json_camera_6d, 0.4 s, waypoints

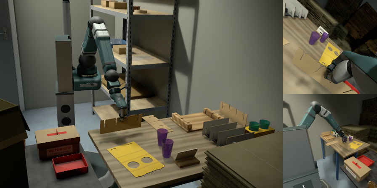R -105 133 1547, -2 94 35, 41 33 -85, 0, tips 15 39 124, 20 52 126, 4 54 125. Base. Camera 760, 4 -94 -34
{"arm": {"position": [-0.105, 0.133, 1.547], "rotation": [0.912, -0.129, 0.389, 0.409, 0.329, -0.851], "gripper": 0.000, "thumb": [0.015, 0.039, 0.124], "index": [0.020, 0.052, 0.126], "middle": [0.004, 0.054, 0.125]}, "base": [0.000, 0.000, 0.000]}

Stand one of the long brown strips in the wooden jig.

{"arm": {"position": [-0.009, 0.104, 1.543], "rotation": [0.926, -0.378, -0.022, 0.104, 0.309, -0.945], "gripper": 0.000, "thumb": [0.016, 0.049, 0.120], "index": [0.020, 0.044, 0.123], "middle": [0.004, 0.051, 0.124]}, "base": [0.000, 0.000, 0.001]}
